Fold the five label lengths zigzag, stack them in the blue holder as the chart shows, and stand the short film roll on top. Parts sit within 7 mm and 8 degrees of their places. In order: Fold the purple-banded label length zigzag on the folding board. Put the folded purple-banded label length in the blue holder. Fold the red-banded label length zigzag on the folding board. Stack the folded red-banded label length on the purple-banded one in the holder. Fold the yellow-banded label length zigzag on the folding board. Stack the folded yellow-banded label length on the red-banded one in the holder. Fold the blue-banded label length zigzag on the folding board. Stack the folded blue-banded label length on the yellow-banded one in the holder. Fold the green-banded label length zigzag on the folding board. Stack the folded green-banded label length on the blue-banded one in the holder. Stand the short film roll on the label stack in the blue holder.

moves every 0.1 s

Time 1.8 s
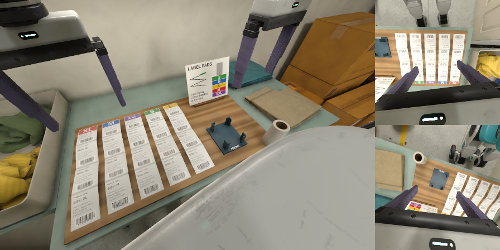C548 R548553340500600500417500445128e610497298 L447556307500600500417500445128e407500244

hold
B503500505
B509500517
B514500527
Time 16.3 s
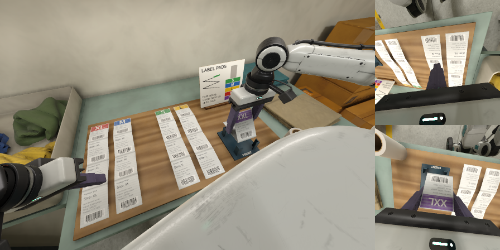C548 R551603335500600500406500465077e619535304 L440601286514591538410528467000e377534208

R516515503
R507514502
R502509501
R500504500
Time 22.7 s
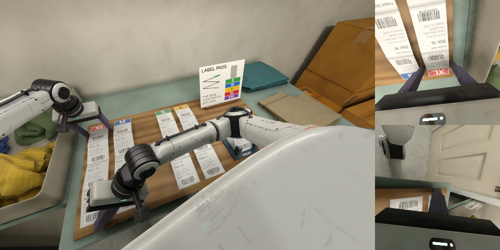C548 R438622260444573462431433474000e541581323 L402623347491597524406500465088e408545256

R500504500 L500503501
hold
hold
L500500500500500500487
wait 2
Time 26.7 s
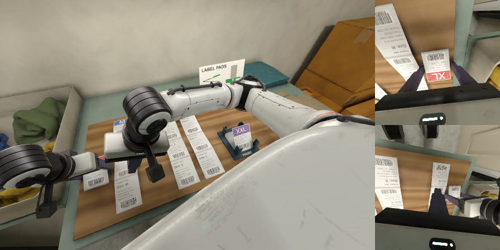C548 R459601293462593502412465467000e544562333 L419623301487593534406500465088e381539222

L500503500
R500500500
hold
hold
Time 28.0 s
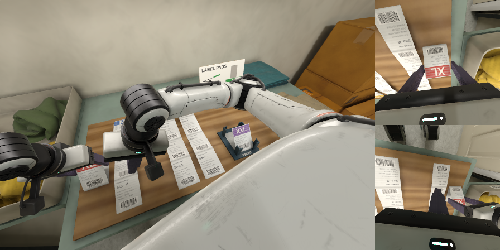C548 R459601293463593501412466467000e543561333 L419611301487593534406500465088e381534221

L499452500e501473496
L498450500499500500500e501475495
R499500500500500499540 L494453500e501479493
R491499502500500498540 L479464499
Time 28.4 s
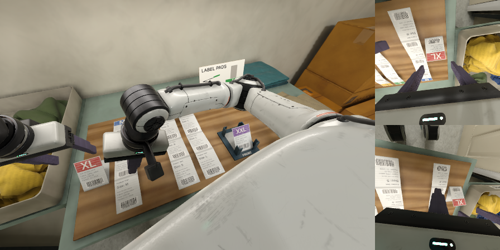C548 R459601293464593501412466467000e543561333 L418590301487593534406500465088e381523218

R480499503500500497540 L463477498499500500500
R470498504500500494540 L454489498
R464497505500500492540 L451497498
R458497507500500489540 L450501498499500499500
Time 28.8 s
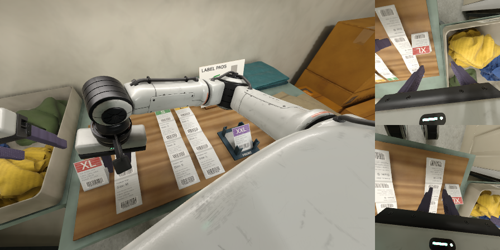C548 R447600295472596501409474467040e528558331 L400584300488594533406500465088e379523209

R454497507500499487540 L452501498e497503485
R455498507500499488528 L458501498
R458499506500500489500 L466500498
R465505506500500491500 L473499499500500501500
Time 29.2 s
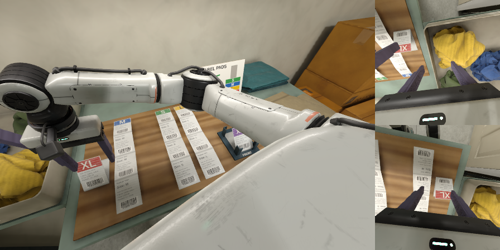C548 R428600298491600500406492466088e504549319 L381584299489594532406501465088e377525203

R473515505501499493500 L478500499
R483520504501500496500 L486500499
R492519502501500498500 L495500500
R498513501
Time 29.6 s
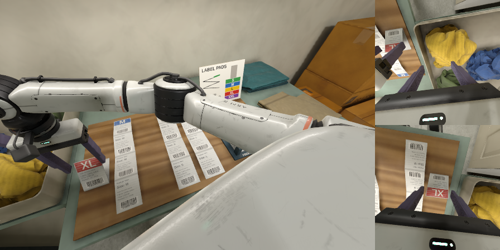C548 R420607299500600500406500465088e494548309 L375584299489594532406500466088e377526202

R499506501500500500500
L500500500
hold
hold
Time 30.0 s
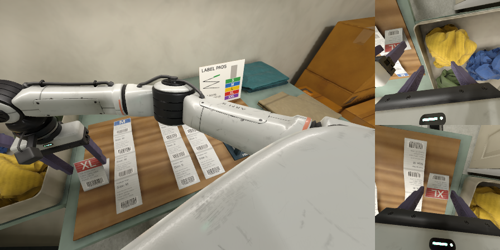C548 R420608299500600500406500465088e494548308 L375584299488594532406500465088e377526202

R500509500
R499518501e501506499
R499525501e502510498
R500526500e502512498
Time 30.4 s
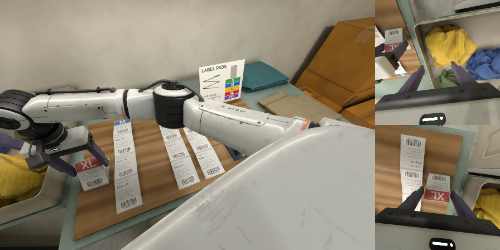C548 R420615300500600500406500466088e494551308 L375584299488594532406500465088e377526202

R500525500e502510498
R500520501e502509498
R500513499e501507498
R500507499
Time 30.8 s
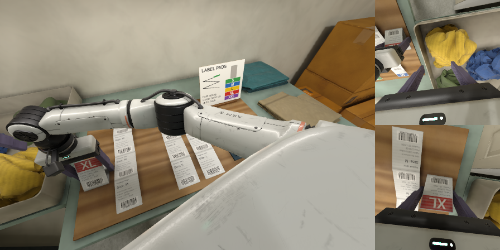C548 R420624299500600500406500465088e495555306 L375584299488594532406500465088e377526202

hold
R500501501
R500501501500500500487
hold
hold
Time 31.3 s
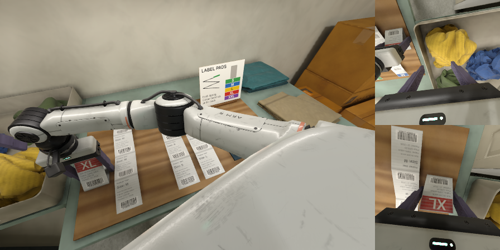C548 R420624299500600500406500465088e494555306 L375584299488594532406500465088e377526202

hold
hold
R500501500
hold
R500501500500500500497
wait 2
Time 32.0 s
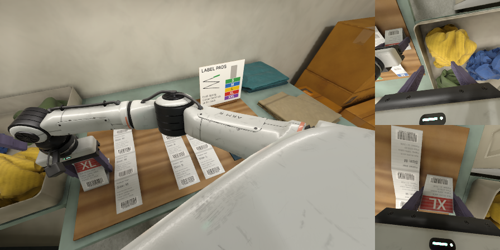C548 R420624300500600500406500465077e494555306 L375584299488594532406500465088e377526202

R500493500
R501484500
R504474501
R511468502
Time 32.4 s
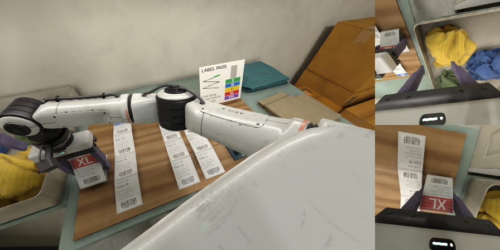C548 R421616300500600500406500465077e495553308 L375584299488594532406500465088e377526202

R524467505
R536470507
R547480510e538498534
R552490511e543503532
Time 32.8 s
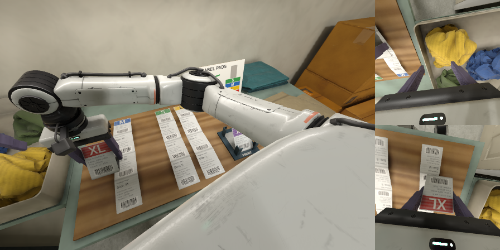C548 R438605303499600501406499465077e507550321 L375584299488594532406500465088e377526202

R554496511e546498530
R555497510e548493527
R555497510e550495523
R555497511
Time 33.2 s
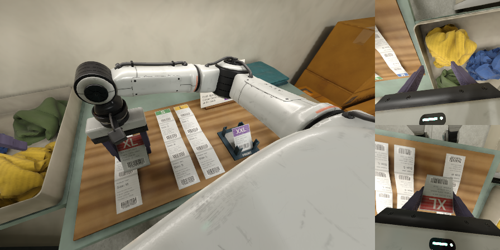C548 R461603308499600501406499465077e529549333 L375584299488594532406500465088e377526202

R555497511
R555497511
R555497511
R555497510
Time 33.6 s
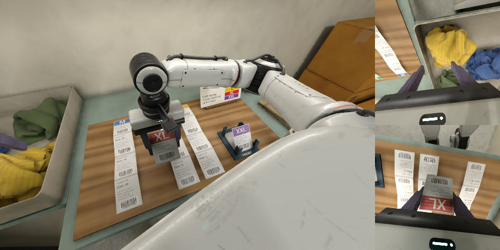C548 R485602313499600500406499465077e552550337 L375584299488594532406500465088e377526202

R554497511
R554497511
R555497511
R555496511
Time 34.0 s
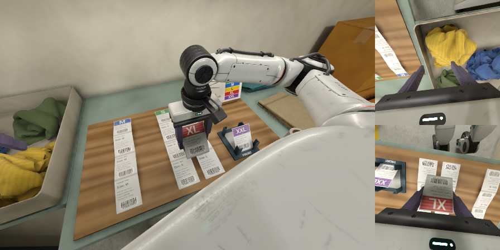C548 R509600317499600500406499465077e578548334 L375584299488594532406500465088e377526202

R554496511
R554497510
R554497511
R553497511
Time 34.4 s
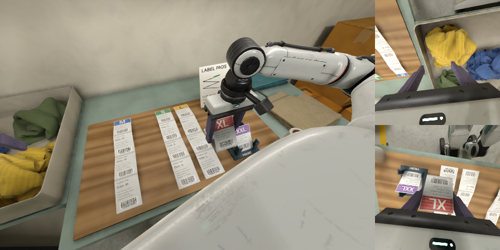C548 R532598322499600500406499465077e604541320 L375584299488594532406500465088e377526202

R552498510
R550499511
R543501512
R532504513
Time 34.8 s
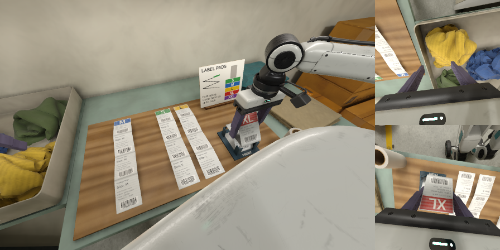C548 R552599327499600500406499465077e621532300 L375584299488594532406500465088e377526202

R516507517
R503510519
R498516514
R498519506
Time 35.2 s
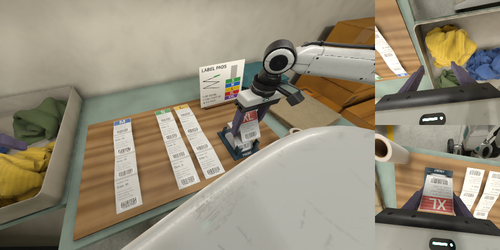C549 R555604333500600499406500465077e621532299 L375584299488594532406500465088e377526202

R500515502
R500509500
hold
R500501500
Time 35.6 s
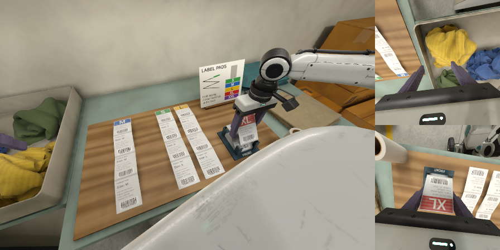C548 R554608333500600500406500465077e621532300 L375584299488594532406500465088e377526202

hold
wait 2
R501502500
R502506500
R501512500
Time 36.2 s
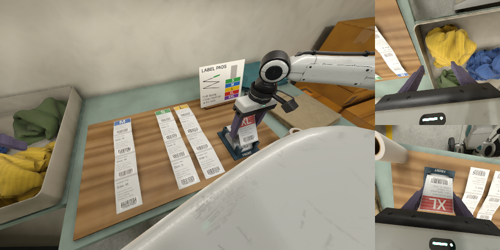C548 R555610334500600500406500465077e621532300 L375584299488594532406500465088e377526202

R500518500
R500521500
R500522500500500500510
R500518500
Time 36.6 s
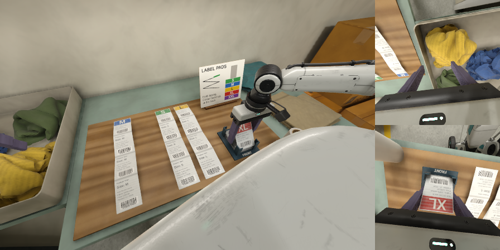C548 R555619333500600499406500465077e620533301 L375584299488594532406500465088e377526202

R500514500
R500507500
R500502500
hold
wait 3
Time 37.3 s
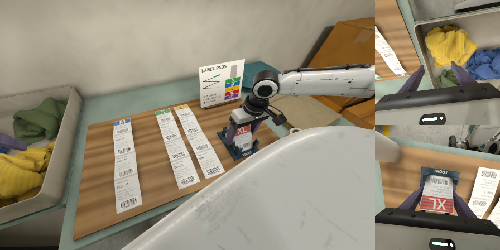C548 R555621333500600500406500465087e620534302 L375584299488594532406500465088e377526202

R500490500 L506494500500500499460
R500478500 L514490499500501498460
R500468500501500501500 L526493499499501497460
R500460500 L537501498499501496460
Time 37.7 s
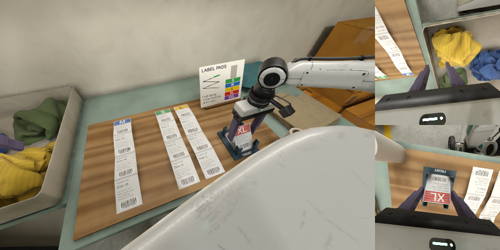C548 R555611333499600501406500465087e621532300 L383582298492595531406503466048e377525203

R500453500501500500500 L546506498499501495460e501497505
R497451502501500500500 L551509498498501493460e502496510
R486462511502500501500 L553511498498502492460
R473478522502500501500 L554512498498502491460
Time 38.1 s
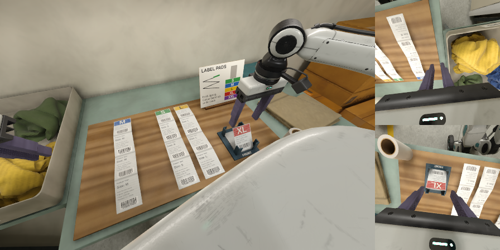C548 R551592337498600504406500465087e621532301 L405586297502596529406512468010e378524207

R463497530503500501500 L554512498498502491479
R459511533503500501500 L554512498497502490500
R459516533504500501500e467517535 L554511498497502490500
R459517533504500502500e466512530 L554511498498503489500
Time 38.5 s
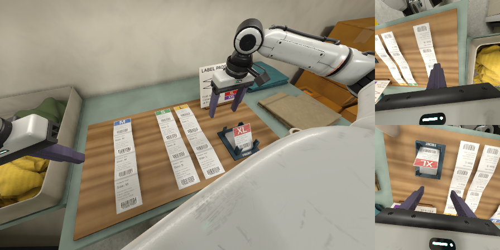C548 R534596351497600508406500465087e607541317 L429591296516595525408524470000e379527214

R458517534504500502500 L555512497498503489500e504506517
R458517534505500502500 L554512497497502489500
R459517534505500501500 L554511498497502489500
R459518534504500501500 L554511498498503489500
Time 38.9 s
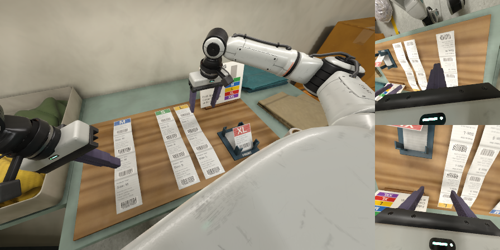C548 R515603365495599513406500465087e590546329 L453596295532592521411537472000e382530223

R459517534504500502500 L554512498498503489500
R461517532504500502500 L553512498498502489500e511514523
R466516528 L553511498498502489500e512513523
R472514524503500501500 L553511497498502489500
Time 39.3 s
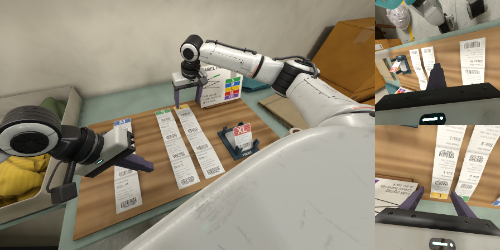C548 R500610378494598516406500466087e573550335 L477601294547587516417550473000e387536234

R481514517 L553511497498502490500
R490513510 L553510498498502491500
R496509504 L553511498498502491500
L553511498498502491500
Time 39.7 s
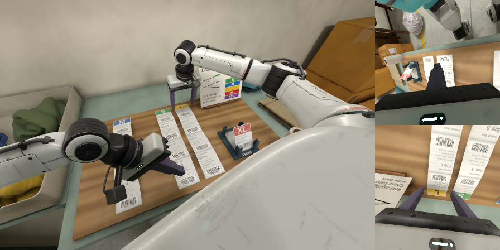C548 R495614382493598518406500466087e567553335 L500605293559580511424560474000e395544245

L551511498499501492500e525516522
L548511498499501494500
L541511498499501495500
L533511498500501496500
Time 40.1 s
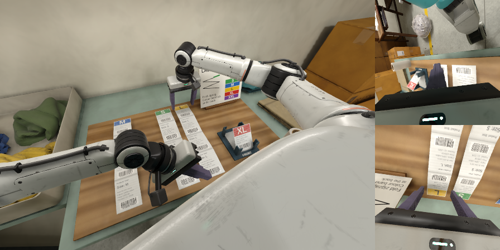C548 R495615382493598518406500466087e567553335 L520611292566575508429566474000e407552254

L522510499
L513509500500500499500
L506506500
hold
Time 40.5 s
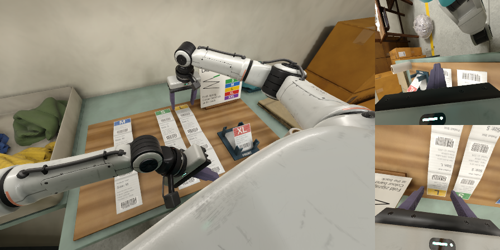C548 R495615382493598518406500466087e567553335 L525614292567574508430567474000e412556256

hold
hold
R501507500 L499507500500500499500
R501514500 L499513500
R501518500 L499516501
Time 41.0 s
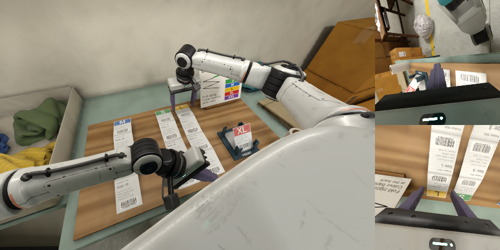C548 R496618382493598518406500466087e567554335 L525617292568573508431567474000e412558255

R500517500 L499515501
R500512500 L500512501
R500507500 L500508501
hold
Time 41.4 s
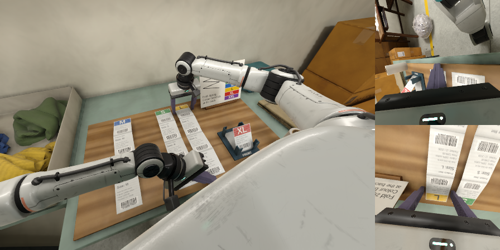C548 R496623382493598518406500466087e567556335 L525622292568573508431567474000e412561255

R500501500
R500500500500500500487
hold
R500500500
hold
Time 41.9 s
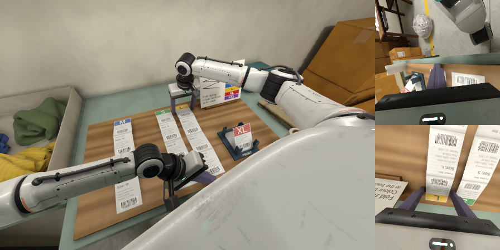C548 R496623382493598518406500466082e567557335 L525622292568573508431567474000e412561255

hold
hold
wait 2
R501500497
R503499493
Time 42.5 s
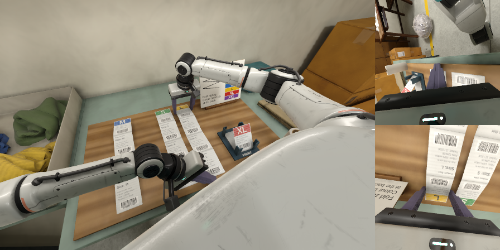C548 R496623381493598518406500466077e567557334 L525622292568573508431567474000e412561255

R505497488
R506496483
R508495477
R511493472
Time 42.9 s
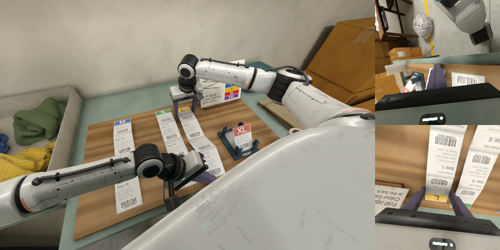C548 R498622374493598519406500466077e573556333 L525622292568573508431567474000e412561255

R513489466
R514486463e522491495 L500501501501500501500
R514482462 L498500505505496502500
R513477463 L496499513509491504500e498490503
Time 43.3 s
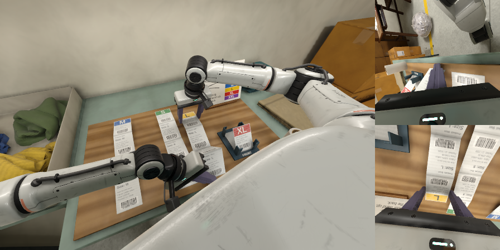C548 R504615358493598519406500466077e583553331 L525622293567574512430567475000e412560255

R512474468 L492498524510489504500e499493502
R510474474 L489497532511489504500
R507477481 L484499540512489504500
R505482486 L482500545512489504500
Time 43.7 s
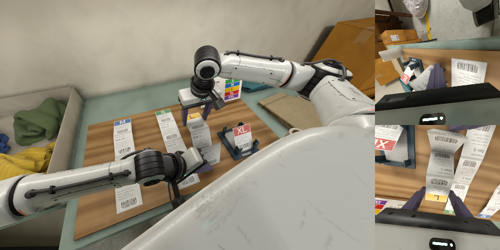C548 R509604347493598519406500466077e588549330 L520621306558573535430567475000e412560255

R504488488 L481500547512488504500e505508500
R504493490 L482499546512488504500e506508501
R504497491 L484498540510491504500
R503500490 L484498531507493503500
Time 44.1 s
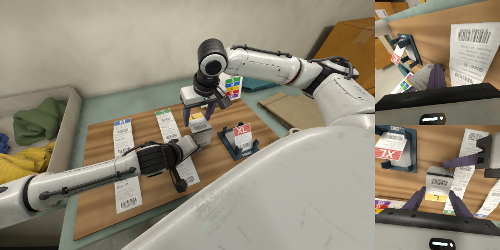C548 R511601342493598518406500466077e589548329 L512621326547569555430567475000e414563255

R503503489501500500500 L480497511506495502500
R503507490503500501500 L474494490504496502500
R503512491505500502500 L473487473500498507500e478487489
R503518492506500502500 L475481463496499512500e483470499
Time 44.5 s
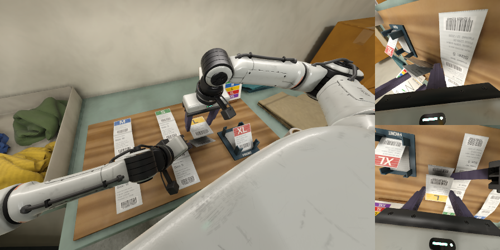C548 R512604337492597523406500466077e592549327 L502618324539569561428564474000e408562251

R502524495505500502500 L477476462493501515500
R502529497503500501500 L477473465491502515500
R501530498502500501500 L478475472489503514500
R500529499501499500511 L480479477488503513500
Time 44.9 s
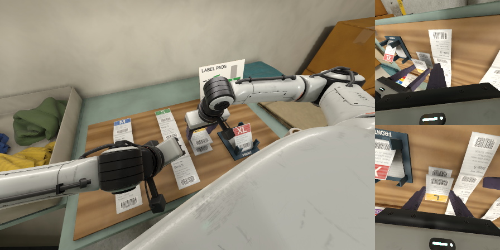C548 R513615336490595528406500466077e594553325 L492607309525582552416545469000e403546252

R500524500499500500500 L485484483488503512500
R500518500497500499500 L491489488489503510500
R501511501492500497500 L496494494493502505500
R500506501485500495500
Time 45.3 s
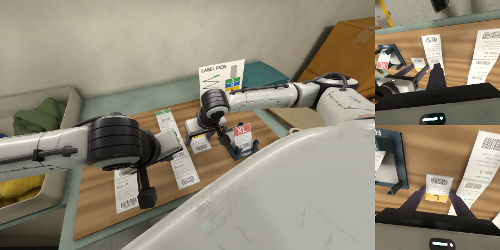C548 R513624336492597523406500465088e593555325 L487601304515591539410528467000e405536255

R499504501482500493500e486499509
R499503500483500494500e484499509
R499502500490500496487 Le502496501
hold
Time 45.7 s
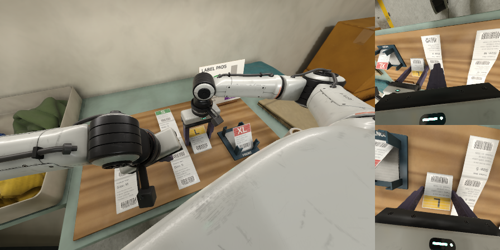C548 R513624336500600500406500466088e587555328 L487601304515591538410528467000e406535255

hold
hold
hold
hold
hold
